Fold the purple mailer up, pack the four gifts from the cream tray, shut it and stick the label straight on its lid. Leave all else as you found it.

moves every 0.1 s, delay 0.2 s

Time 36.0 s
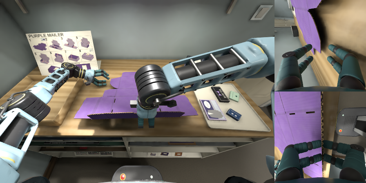C549 R508591301500598521501521402000t519498607i519511606m481512606r481498606e583525294 L447617380582553523449585486040t518528631i519472631m481472631r481528631e409572293 E500549

L536499499
L536499499
R500499499 L535499499
R500501499 L531499498m500501500
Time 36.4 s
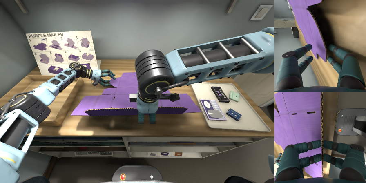C549 R508585302500598521501521402000t519498607i519511606m481512606r481498606e584523293 L458617380582553523449585486040t518528631i519472631m481472631r481528631e409573292 E500549

R500514499 L521499498503499500500t500495499i500507499m500508499r500493499
R500529499 L511499497506498500500t500497500i500503500m500502500r500498500
R501542499 L503499497509497500500t500494499i500509498m500509498r500491498
R501548499 L500499496511496499500t501500500i500499500m500498500r500501500
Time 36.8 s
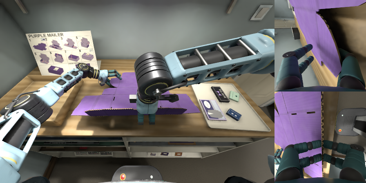C549 R508588302500598521501521402000t519498607i519511606m481512605r481498606e583523293 L467617380582552524449585487035t518526631i519474631m481476631r481525631e410574293 E500549

R501550498 L500499496513496499500i500498501
R501549498 L500499496513496499500t500502501r500504501
R501540498e492516508 L500499496511496500500
R501530499 L500499497508497500500r500501501
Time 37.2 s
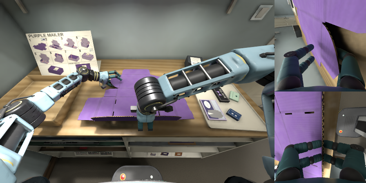C549 R508604302500598521500521402000t519498607i519511606m481512605r481498605e582530296 L467617380581548534450586496033t519525631i519476631m481476631r481525631e404576288 E500549

R501522499 L500499497505498500500
R501519499t500505497i500493496m500494497r500507494
R501512498t500502499i500498499m500498499r500502498 Lr500499500
Rt500499500i500501500m500501500r500499500 Lr500498500
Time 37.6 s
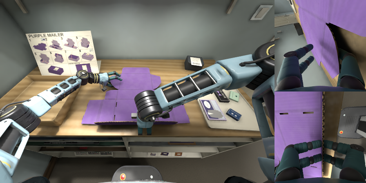C549 R508616302500598521500521402000t519498607i519511606m481512605r481498605e579535299 L467617379579544542450587503035t518525631i519475631m481475631r481527632e401578284 E500549

R500497498t500497500i500503500m500503500r500497500
R500491498t500495500i500505500m500505500r500495500
R500484498t500480501i500515505m500515506r500479502
R501479498t500481503i500519509m500517509r500478504 Lr500498500
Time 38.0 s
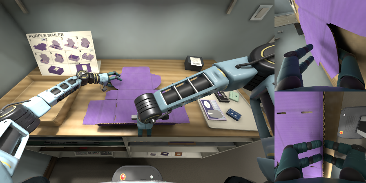C549 R508616302500598521501521402002t519495607i519514607m481514606r481496606e579536300 L467617379579544542450587503035t518525631i519475631m481475631r481526632e401578285 E500549

R502470503498500500500t500484503i500514508m500510505r500483504 Lr500498499
R502465512494500500500i500503502m500502500
R503478531487500500500i500497497
R504499547481500500500
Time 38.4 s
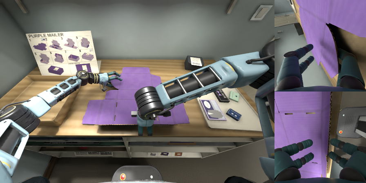C549 R508608302500598520501520402039t519475610i519530615m481528613r481476610e580533298 L467617379579544542450587503035t518525631i519475631m481475631r481525631e400578284 E500549

R504528548483500500500
R503547537
R502553521e491525508
R501548508
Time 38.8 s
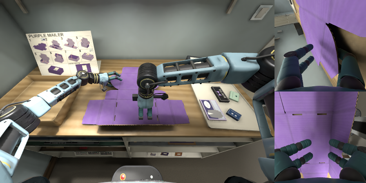C549 R509610316500600501501501400037t519474611i519527611m481527611r481474610e582537298 L467617379579544542450587503035t518525631i519475631m481475631r481525631e400578284 E500549

R501537501
R501527499
R501521499
R501517499 Lr500501500
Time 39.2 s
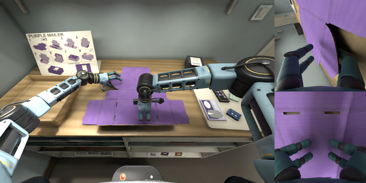C549 R509625319501600499501499400037t519474611i519527611m481527611r481474610e579545301 L467617379579544542450587503035t518525631i519475631m481475631r481525631e400578284 E500549

R501512499r500499501 Lr500500499
Lr500499500
R501509499
hold
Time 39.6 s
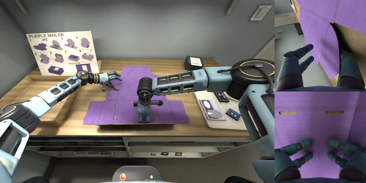C548 R509629320500600500501500400036t519474610i519526610m481526610r481474610e578547302 L467617380579544542450587503035t518526631i519475631m481475631r481526631e400578285 E500549

Lt500500499
hold
Rt500499501
Ri500502502m500502502 Lr500498500
L500500501
L500500502
hold
Rr500498502
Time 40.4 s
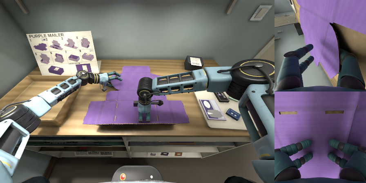C548 R509628320500600501501501400035t519474610i519526610m481526610r481474610e578547302 L467617380579544542450587503035t518526631i519474631m481475631r481526631e401578285 E500549

Rt500498502
Rm500503503
Ri500503503
L501498500502500498500t500496501i500506500m500504501r500499500
L501495500506501495500
L501492500510502492500t500501500i500506500m500505500
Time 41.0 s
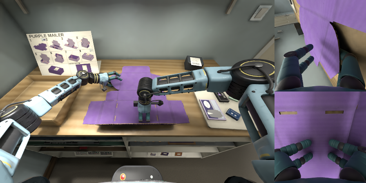C548 R509628320500600501501501400036t519474610i519526610m481526610r481474610e578547302 L467617380579544542450587503034t518525631i519475631m481475631r481526631e401578286 E500549

Rr500497502 L501489500514503489500i500506500m500506500
L500489499515503489500i500506500m500506500
L500490500514503489500i500506500m500506500r500499500
Rm500504504r500497503 L500492500510502492500i500506500m500506500
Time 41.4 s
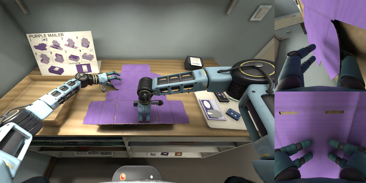C548 R509628320500600500501500400036t519474610i519526610m481526610r481474610e578547302 L467614380584531544459590514028t518526631i519482631m481481631r481527631e401582284 E500549

Ri500504504 Li500506500m500506500
Rt500497503 Li500506500m500506500
Li500506499m500506499
Rt500497502r500496502 Li500506499m500506499
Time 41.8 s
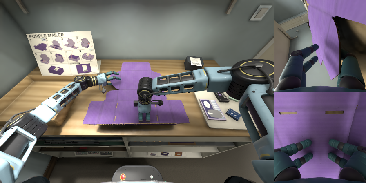C548 R509628320500600500501500400036t519474611i519526610m481526610r481474611e579547302 L467611380587519545467591525021t518527631i519489631m481488631r481528632e403586282 E500549

Rr500496502 Li500504500m500505500
L499494495503504499500t500495499i500507497m500507497r500490497
Ri500505503m500505503 L497484486507512498500t500483495i500521487m500521487r500472490
L496475478514519497500t500473489i500532474m500532475r500459479
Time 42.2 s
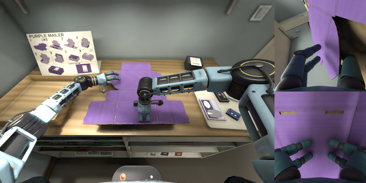C548 R509628320500600500501500400035t519474611i519526611m481526611r481474611e578547302 L467611380587519545468591525015t518527631i519495631m481494631r481527632e403587282 E500549

Rt500496502 L497470473521524496500t500474487i500529474m500529474r500463478
L499468469526526497500t500477488i500523480m500525478r500468481
Rr500495502 L501469466529528499500i500521481m500524480
L502471462530529503500m500523482
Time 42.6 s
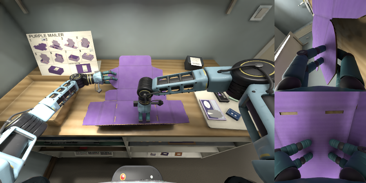C548 R509628320500600500501500400036t519474611i519526611m481527611r481474611e579547302 L466603373595509529478585547000t518519629i519507624m481504624r481516628e403586282 E500549

L502474459530528509500m500522484
L503478455531525514500
L504483451531519517500i500520482m500521485
L505488450531513516500
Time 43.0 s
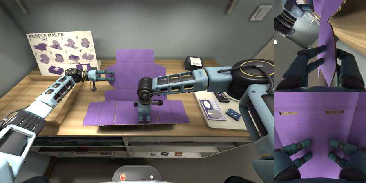C548 R509628320500600500501500400036t519474611i519526611m481526611r481474611e579547302 L466592361600507503493561579000t518520630i519508624m481505623r481516628e403584284 E500549

L505494452529508512500t501475487i500519483m500520486e466489468
Rt500495502 L505499469
Ri500505503 L504503497500504505500t501474487m500520488
L503507524484502501500
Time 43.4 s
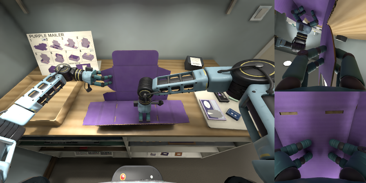C548 R509628320500600500501500400036t519474611i519526611m481526611r481473611e579547302 L466588346598521498496527596000t518520630i519508624m481505622r481516628e392580275 E500549

L503512540475500496500
L503517545472496491500t500486495i500511492m500511494r500483493
L503520545472490488500t500501500i500501500m500500499r500499500
L504523543474487489500i500500499m500500499r500500499
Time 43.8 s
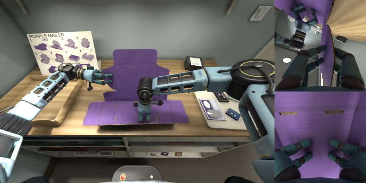C548 R509628320500600500501500400037t519473611i519526611m481526611r481473611e579547302 L465589353599516495498541591000t518520630i519508624m481505623r481516629e396580279 E500549

L504525539475485490500i500501500r500498499
R501504500t500496501 L503521530480488493500
R502494500500500500500 L502513519i500502499
R508487502 L502506509495496499500t500499500r500494498
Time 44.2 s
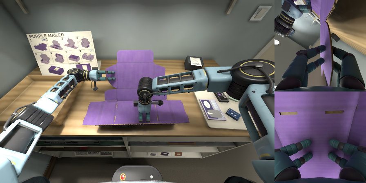C548 R509628320500600500501500400037t519473611i519526611m481526611r481473611e579547302 L466596367600502506494566575000t518522630i519506625m481504623r481521630e408583288 E500549

R520483502500499500500t500498500i500502501m500501501r500499500 Li500504498r500493498
R539485504t500504498i500493497m500493497r500506497 Lt500499500r500492498
R558491506t500501499i500497497m500497497r500502498 Li500505497r500491497
R573497509t500504498i500493497m500494497r500506497 Lt500499500r500491497
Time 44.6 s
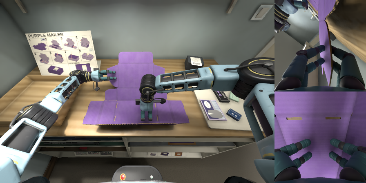C549 R513624320500600500501500400040t519473612i519529613m481529613r481472612e581545300 L466599370600501510492572569000t518521630i519505625m481504623r481521630e411583289 E500549

R581500510t500499500i500501499m500501499r500499500 Li500506497r500490496
R583501510e553501460 Lt500498500i500506497
R583500510e547501458 Li500507496r500489496
R570505508 Lr500488496
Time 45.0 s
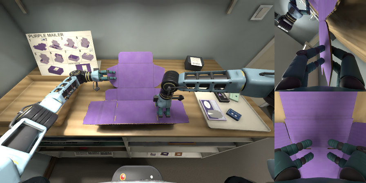C549 R536623324499600500502500400034t519475610i519524610m481525610r481476610e599545291 L466599370599501510492572569000t518521630i519505625m481504623r481520630e411583289 E500549

R549513505 Lt500499499i500508495r500488495
R528520503 Lr500487495
R512521501 Li500509495
R504517500 Lr500487495
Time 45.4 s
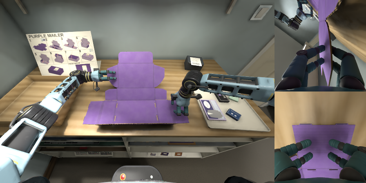C549 R558626327499600500502500400036t519474611i519526610m481526610r481474611e612546279 L466599370599501510492572569000t518520630i519505625m481504623r481519629e411583289 E500549

Li500510494r500486494
Ri500501501m500501501
Rt500499501r500499501 Lr500485494
Ri500502502 Li500510493
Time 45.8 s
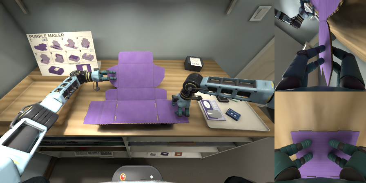C548 R560629328500600501502501400035t519474610i519525609m481525610r481474610e613548279 L466599371599501510492572569000t518521630i519506625m481504623r481519629e412583290 E500549

Rm500502502 Li500511493r500484493
Lt500498500i500501500m500492506r500490497
Rt500498502r500498502 L500500498500499500500t501487496i500512493m500506498r500478491
Ri500503503m500503503 L500500496t501477490i500523481m500520486r500466481
Lt501475488i500529474m500526479r500463477
L501499495502500500500i500529473m500524480r500465478
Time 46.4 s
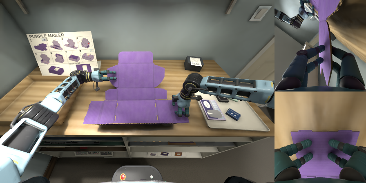C548 R560629328500600501502501400035t519474610i519525610m481525610r481474610e613548279 L466599370599501511492572569000t518518629i519505626m481503625r481516629e411584289 E500549

L501492484507505503500
L502484470513510506500
Rt500497503i500504504m500504504r500497503 L502478458520515511500m500523481
L504477450526517515500
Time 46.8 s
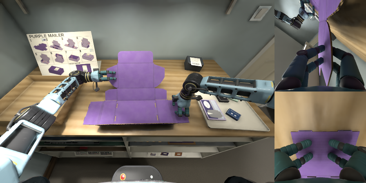C548 R560629328500600500502500400035t519474610i519525610m481526610r481475610e613548279 L466597367600503509492569572000t519517629i519505626m481504624r481516629e406584286 E500549

Rr500496503 L505482444530515517500
L505489440532512516500m500522484r500466479
L505497438533508512500
Rt500496502i500505503 L506506437533505509500t500474486i500526474m500521485
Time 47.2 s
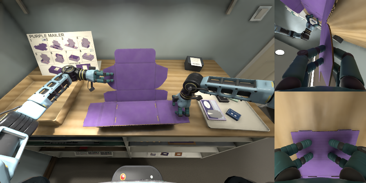C548 R560629328500600500503500400035t519474611i519525610m481526610r481475610e613548279 L466590354599514499494547588000t519519630i519507626m481504623r481515628e397581280 E500549

Rr500495502 L506515438533503506500i500525476m500523483r500466478
Rm500505503 L505524440533503506500
L505532444533502506500
Ri500506503 L504539449532502506500
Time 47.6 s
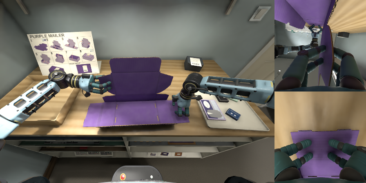C548 R560629329500600501502501400035t519474611i519525610m481525610r481474611e613548280 L466589335597522504495507600000t518519630i519507625m481503623r481515628e383578263 E500549

Rr500496502 L504543457529501505500
Ri500507504m500506504 L503542466525500505500
L503532478516500505500
Rm500507504 L502523491
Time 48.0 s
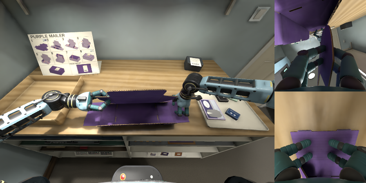C548 R560629329500600501502501400036t519473611i519525610m481525610r481473611e613548281 L467598317597521512496466594000t517520630i519508625m481503623r481514628e376571247 E500549

Ri500507503 Li500523478m500529478r500470481
Rt500498501
Ri500507503m500508503
Li500524477m500532475r500472482
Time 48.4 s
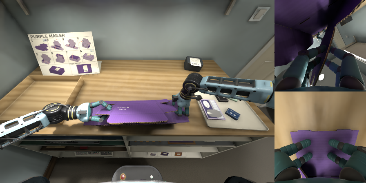C548 R560629329500600501502501400037t519473611i519526611m481525611r481473611e613548281 L467604311597520515497450586000t516522630i519508625m481497627r481510626e375567244 E500549

Rr500497501
Rt500498501i500507503
hold
L502502508493499502500
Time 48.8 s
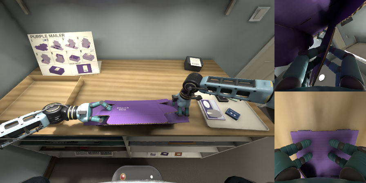C548 R560629329500600501502501400037t519473611i519526611m481526611r481473611e613548281 L467604311597521515497450587000t516522630i519508625m481497627r481510626e375567244 E500549

Rt500498501 L502491517484499501500
L502480528475499501500
L501473538467499501500
L502472544464499501500t501483494i500516487m500521487r500482491
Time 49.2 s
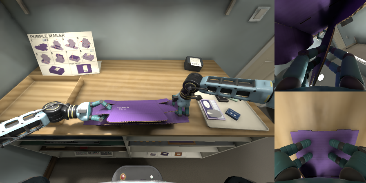C548 R560629329500600501501501400037t519473611i519526611m481526611r481473611e613548281 L467602313597522513498457590000t516521630i519508625m481497627r481510626e376569246 E500549

L502475546465499501500t500498500i500503498m500503499r500496499
L502481546468499501500t500503500i500499500m500498500r500501500
Rr500497501 L502487545472499501500t500505500i500497500m500496501r500503500
Rm500507503 L502491543477499501500t500509500i500488501m500488501r500509501
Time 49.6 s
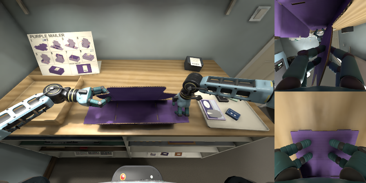C548 R560629329500600500501500400037t519473611i519526611m481526611r481473611e613548280 L467593324597524505498489599000t517521630i519506626m481497627r481511627e379575254 E500549

L501493539481500501500t501511501i500467503m500478502r500516503
Rt500498501 L501495535485500501500t501505501i500470504m500481502r500516503
L501498532488499500500t502499501m500488502r500510502
L501500529491499500500t501496500i500491501
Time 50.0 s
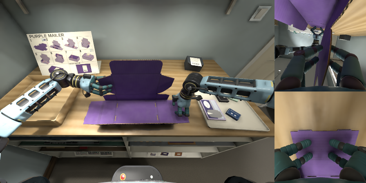C548 R560629328500600500501500400037t519474611i519527611m481527611r481474611e613548280 L467590338597525498498518598020t517530630i519494628m481485629r481519628e387580268 E500549

L501502525493499499500t501498500i500496501m500497501r500500501
L501503522494499499500t500498500
L501504519495499498500
L501505517495498498500
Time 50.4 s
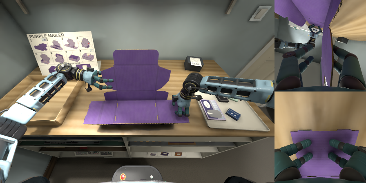C548 R560629328500600500501500400037t519474611i519527611m481527611r481474611e613548280 L466589349597523494498531595040t518529631i519473631m481473631r481529631e395580279 E500549

L501504516495498497500
L501504514495498497500
L501503509
L498502505
